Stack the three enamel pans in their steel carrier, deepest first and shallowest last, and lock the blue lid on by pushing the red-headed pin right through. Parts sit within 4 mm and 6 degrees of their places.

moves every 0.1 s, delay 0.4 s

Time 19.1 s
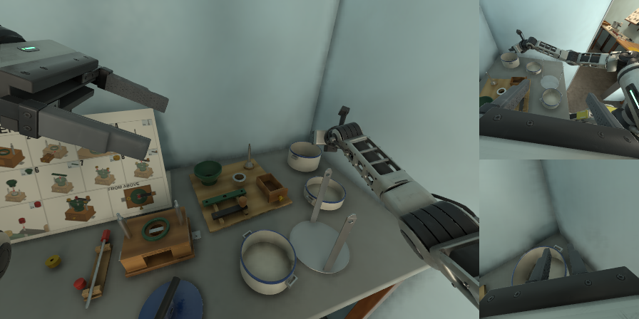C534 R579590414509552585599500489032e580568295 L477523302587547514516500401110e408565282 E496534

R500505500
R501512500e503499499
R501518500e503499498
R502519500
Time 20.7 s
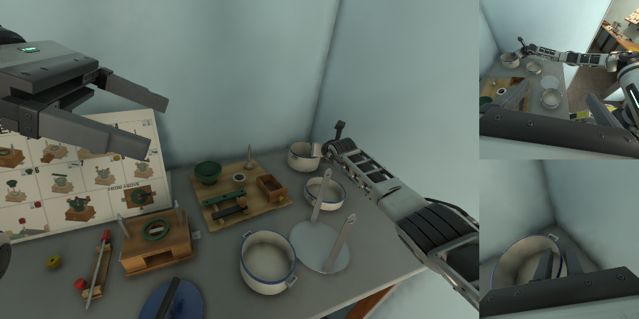C534 R579601414509552585600500490008e579569295 L477524302587547514516500401110e408566282 E496534

R499488500501499500500
R498475500501496500500
R495461497501490501500
R490454492500485501500
R482455485500483500500
R475460478500483500500
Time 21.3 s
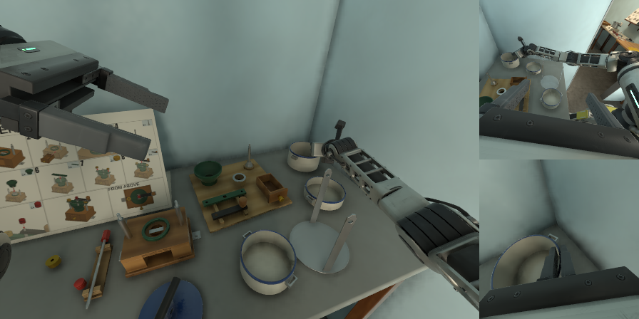C534 R579600414508552585600499491008e580569295 L477524302587547514516500401110e408565282 E496534

R470466472500483501500
R468468468501482501500
R467470467500482501500
R467471467500483501500
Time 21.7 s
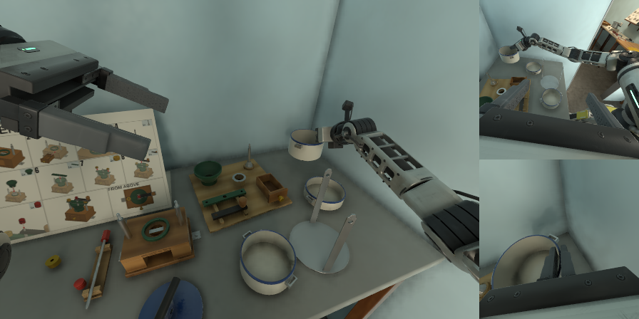C534 R573581409490552585599499513008e591565291 L477524302587547514516500401110e408565282 E496534

R466470467500483501500
R466470466500483501500
R467469466500483501500
R467470466500483501500
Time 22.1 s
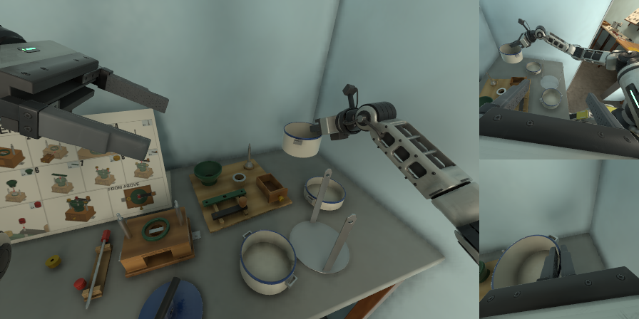C534 R560568396468552579593499538008e598564287 L477524302587547514516500401110e408565282 E496534

R469471467500483501500
R471472469500484501500
R477477475500488501500
R483484482500492500500
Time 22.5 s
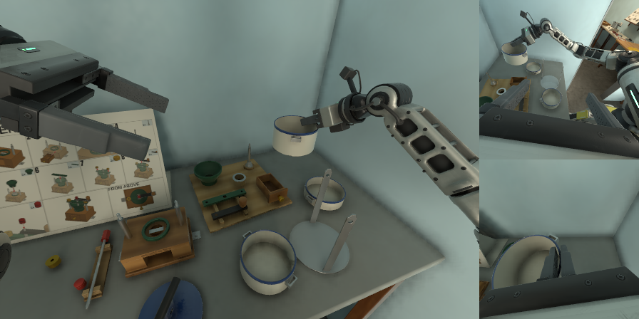C534 R547557383452552571582499557008e601562286 L477524302587547514516500401110e408566282 E496534

R491492491500495500500
R497497497
hold
hold
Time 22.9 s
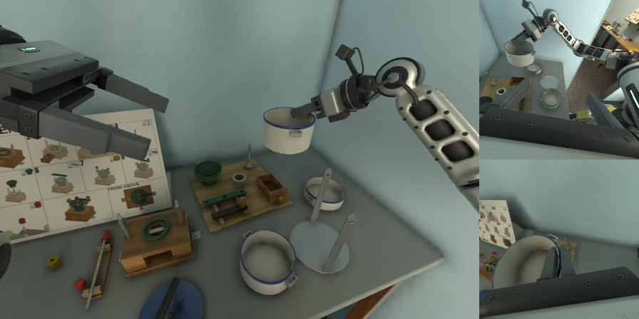C534 R535545369437552558567499574008e601558288 L477524302587547514516500401110e408566282 E496534

B499500499
R500500500499500501500 B491500491
B476501476
R502498497 B460501462
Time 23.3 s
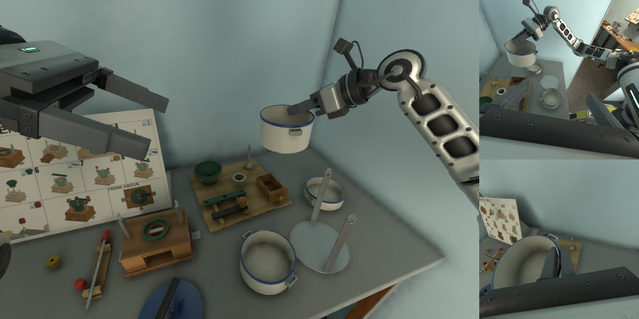C534 R533544368435551556564499577008e600558288 L477524302587547514516500401110e408565282 E496534

B451502454
L501499498 B452502454
B461502461
B476501476
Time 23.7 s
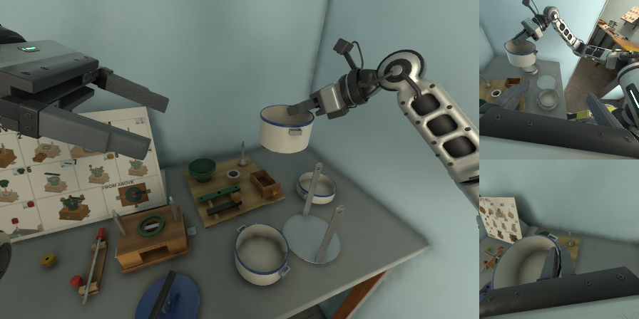C534 R533544368434552555564500577008e600558287 L477524302587547514516500401110e408565281 E496534

hold
R498501503
hold
hold
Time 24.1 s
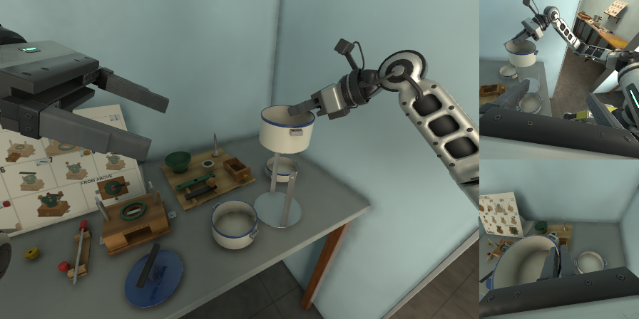C534 R534544368434551555564500577008e600559289 L478523302587547514516501401110e407566282 E496534

hold
hold
hold
hold
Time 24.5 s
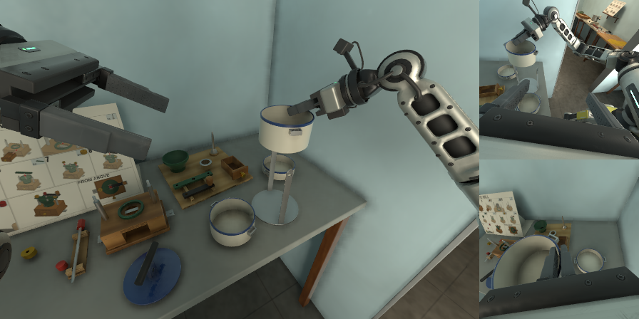C534 R533544368434552555564500577008e600558288 L478524302587547514516500401110e408565282 E496534

R500509498499500500500
R501519497498499500500
R501526498
R500527499
R500529500
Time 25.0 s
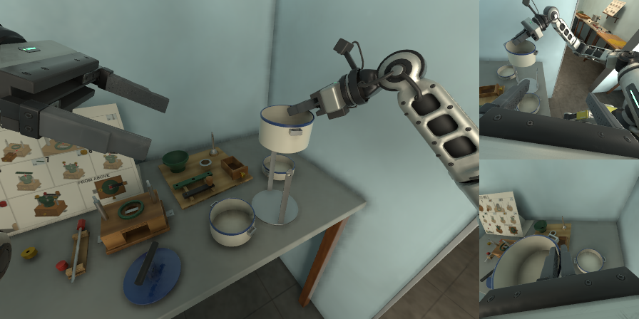C534 R533544368434551555564500577008e600558288 L478524302587547514516500401110e408565282 E496534

R500528500
R500523500
R500518499
R500512499
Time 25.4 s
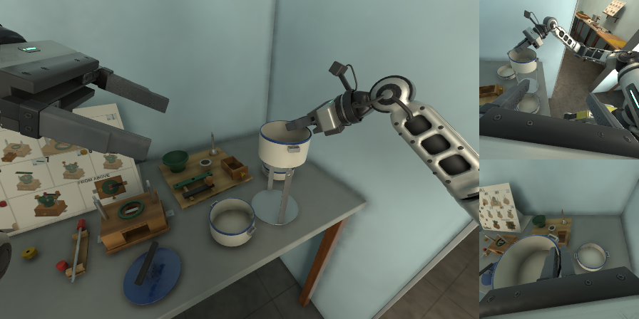C534 R533556367434552554564501577008e602563285 L478524302587547514516500401110e408565282 E496534

R500507499
R500503500
hold
hold
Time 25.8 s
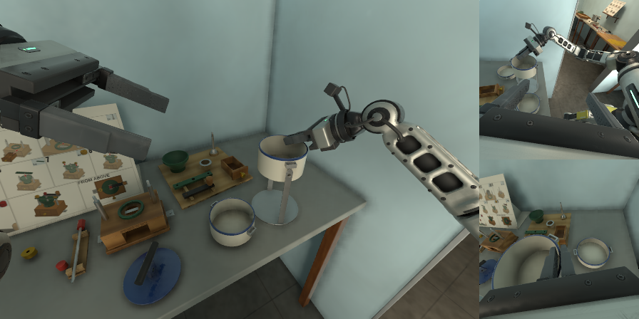C534 R533566367434552554564501577008e603568281 L478524302587547514516500401110e408565282 E496534

R500498500
R500494499
R500495500
R500498501
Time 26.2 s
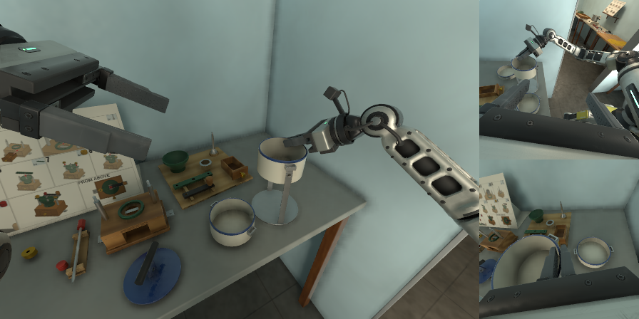C534 R533566367434552554564501577008e603568281 L478524302587547514516500401110e408565282 E496534

R500503501
R500504501
R500503500
hold
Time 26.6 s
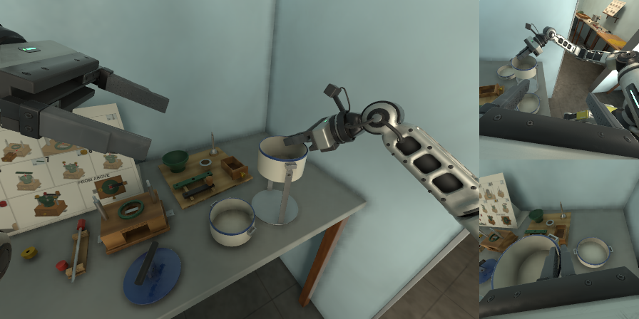C534 R534565367434553554564501577008e603567281 L478524302587547514516500401110e408565282 E496534

hold
hold
R500505499
R500512499
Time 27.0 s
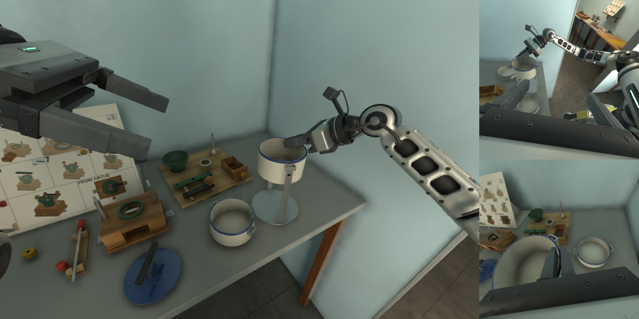C534 R533567368434553554564501577008e602568281 L478524302587547514516500401110e408565282 E496534

R500522499
R501529499
R500534499
R500535500
R500536500
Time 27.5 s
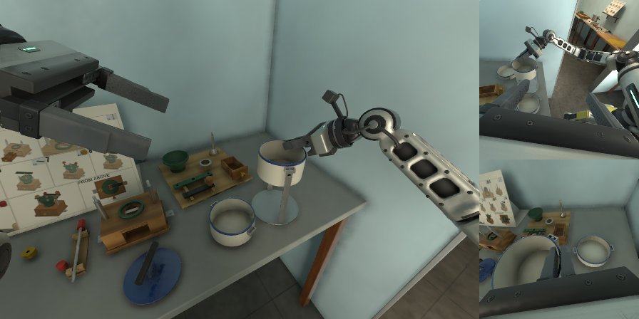C534 R533571367434552554564501577008e603570279 L478524302587547514516500401110e408565282 E496534

R500535499
R500531499
R500524499
R500517500
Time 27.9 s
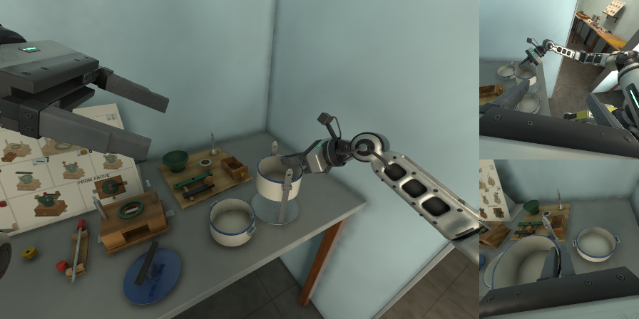C534 R534584367434552554564501577008e602574276 L478524302587547514516500401110e408565282 E496534

R500510500
R500505499
hold
hold
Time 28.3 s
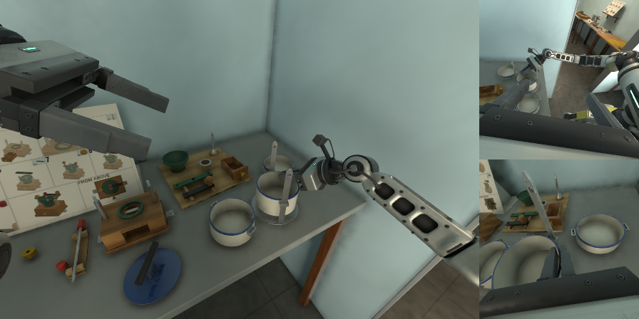C534 R534597367434552554564501577008e601579273 L478524302587547514516500401110e408565282 E496534

R500499500500500500500
hold
hold
R500500500500500500522 L490500499e488498493
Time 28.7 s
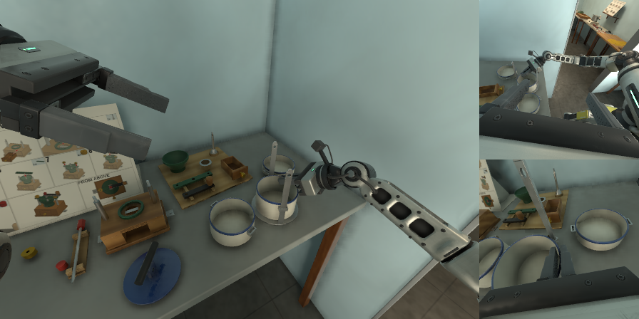C534 R534600367434553554564500577008e600580273 L478524302587547514516500401110e408565282 E496534

R500498500 L479500499e477497485
R500486499 L468500498e476499481
R500473499 L464500498e475499478
R500460500 L469500498e476496479
R500450500 L479500498e483497485
R501446500 L489500499
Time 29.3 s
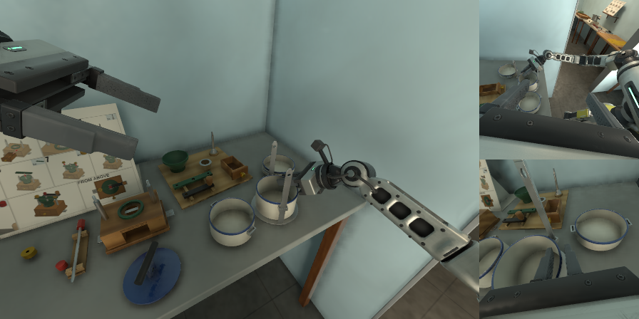C534 R533599367434553554564500577030e601579273 L472524301587547514516500401110e401565277 E496534

R500446500
R495448497
R488454493500501500500
R475476486499506499500 L500500500
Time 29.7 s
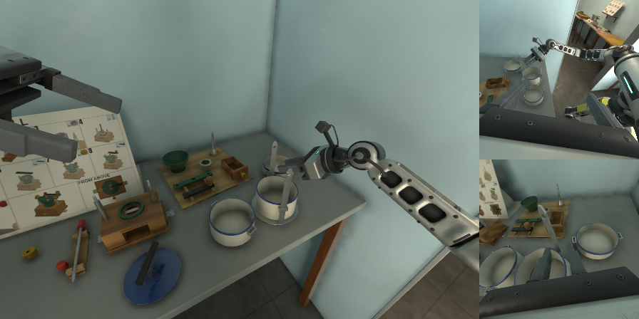C534 R534584367434552554564500577030e603574276 L461523300587547514516500401110e394564271 E496534

R463499480497511498500e487505508
R458514477497512498500e481514507
R458521476498511499500
R459524476498511499500
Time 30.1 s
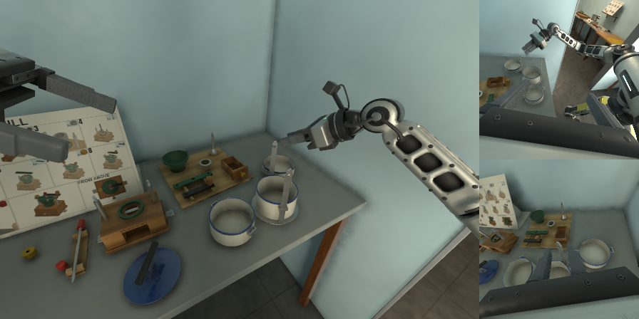C534 R531561366435553555564500577030e602566282 L460523300587547514516500401110e393564270 E496534

R459522476497511499500
R459522476497511498500
R460522476498511498500
R460523476498511499500
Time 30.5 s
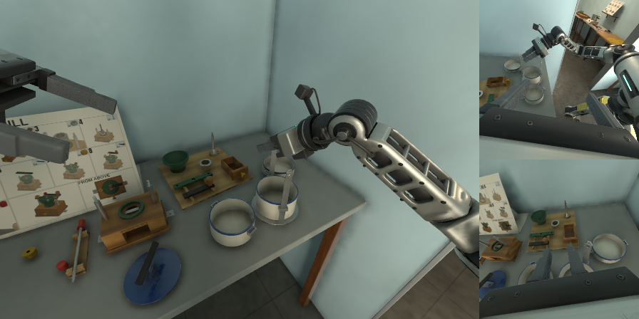C534 R512567355447557563577501564030e592572286 L460524301587547514516500401110e393564270 E496534

R461525476498510499500e461510506
R467530476498510498500e477485517
R475533478498511498500e486466526
R487530485498510498500e490469521
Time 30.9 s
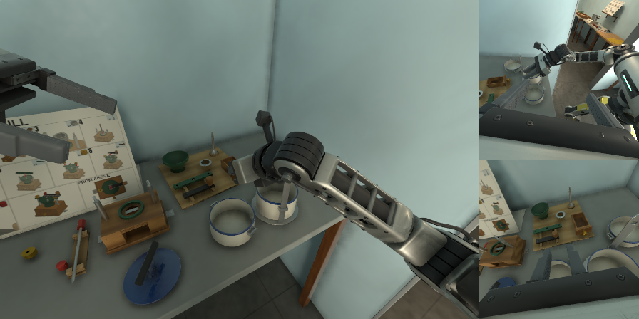C534 R497575346458560568586501552030e580578289 L460524300587547514516500401110e393564270 E496534

R496525490498507499500e493480512
R500515495498504500500e497487507
R500506498e499492504
Re500495502
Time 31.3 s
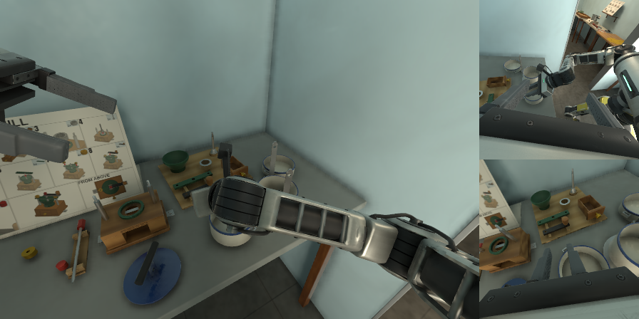C534 R482589335472563573593500536030e567571297 L460524300587547514516500401110e393564270 E496534

hold
hold
hold
R500512500e501501500
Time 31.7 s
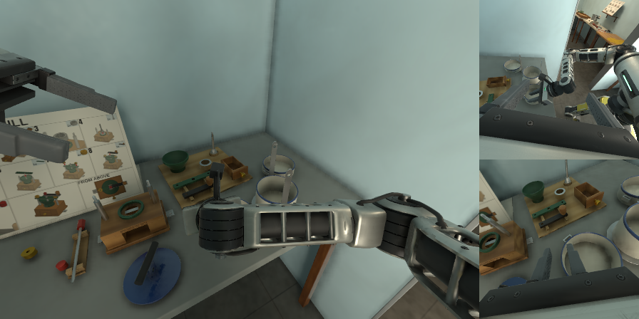C534 R481594333476564573595500531030e566567300 L460524300587547514516500401110e393564270 E496534

R500523500e501496502
R500526500e500491504
R500522500e499488505
R500514499e499492504
